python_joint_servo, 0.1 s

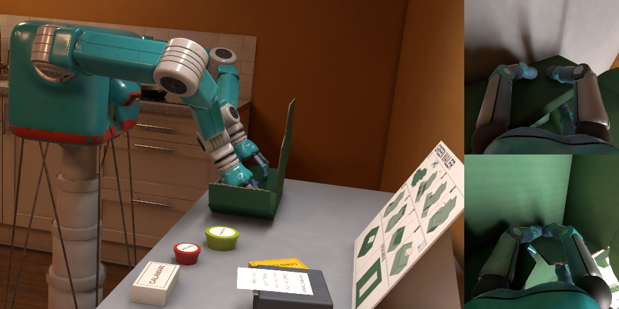R joints 87 37 -111 102 42 -58 158, 517 -147 17, 56 -3 -83, 53 -76 38, 4, tips 0 -7 122, 7 0 122, 0 10 123, -7 0 123. L joints 84 34 -102 100 40 -58 -33, 524 84 41, 59 -10 -80, 64 67 38, 23, tips 0 18 121, 17 0 120, 0 -18 120, -18 0 120. Torso joints 445. Base. Camera 547 -1447 433, -7 98 -21, 99 9 9
right.servo_j([1.519, 0.649, -1.932, 1.782, 0.731, -1.008, 2.754])
right.gripper.move(0.004)
right.move_thumb(0.000, -0.007, 0.122)
right.move_index(0.007, 0.000, 0.122)
right.move_middle(0.000, 0.010, 0.123)
right.move_ring(-0.007, 0.000, 0.123)
left.servo_j([1.467, 0.599, -1.774, 1.752, 0.692, -1.017, -0.568])
left.gripper.move(0.023)
left.move_thumb(0.000, 0.018, 0.121)
left.move_index(0.017, 0.000, 0.120)
left.move_middle(0.000, -0.018, 0.120)
left.move_ring(-0.018, 0.000, 0.120)
torso.move(0.445)
base.move(0.000, 0.000, 0.000)

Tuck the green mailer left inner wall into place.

right.servo_j([1.501, 0.631, -1.945, 1.756, 0.715, -0.997, 2.748])
right.gripper.move(0.000)
right.move_thumb(0.000, 0.001, 0.118)
right.move_index(-0.004, 0.000, 0.115)
right.move_middle(-0.001, -0.003, 0.116)
right.move_ring(0.005, 0.000, 0.116)
left.servo_j([1.420, 0.606, -1.780, 1.746, 0.589, -0.984, -0.531])
left.gripper.move(0.026)
left.move_thumb(0.000, 0.020, 0.121)
left.move_index(0.018, 0.000, 0.121)
left.move_middle(0.000, -0.019, 0.121)
left.move_ring(-0.020, 0.000, 0.121)
